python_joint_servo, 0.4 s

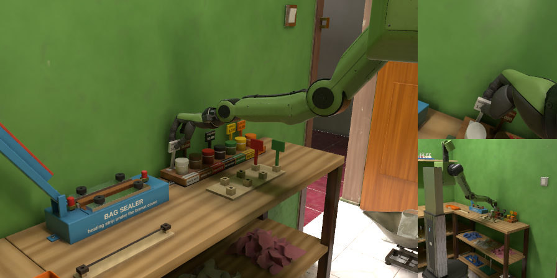R joints 29 -6 52 -18 11, 711 -73 916, 43 21 -88, 90 -14 41, 4, tips 15 36 124, 24 54 126, 7 55 125, -10 43 56. Torso joints 854. Base. Camera -103 839 1320, 57 -76 -30, -80 -60 1
arm.servo_j([0.500, -0.104, 0.910, -0.319, 0.187])
arm.gripper.move(0.004)
arm.move_thumb(0.015, 0.036, 0.124)
arm.move_index(0.024, 0.054, 0.126)
arm.move_middle(0.007, 0.055, 0.125)
arm.move_ring(-0.010, 0.043, 0.056)
torso.move(0.854)
base.move(0.000, 0.000, 0.000)

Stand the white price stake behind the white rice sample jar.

arm.servo_j([0.508, -0.101, 0.823, -0.149, 0.185])
arm.gripper.move(0.000)
arm.move_thumb(0.016, 0.047, 0.121)
arm.move_index(0.022, 0.048, 0.124)
arm.move_middle(0.006, 0.049, 0.123)
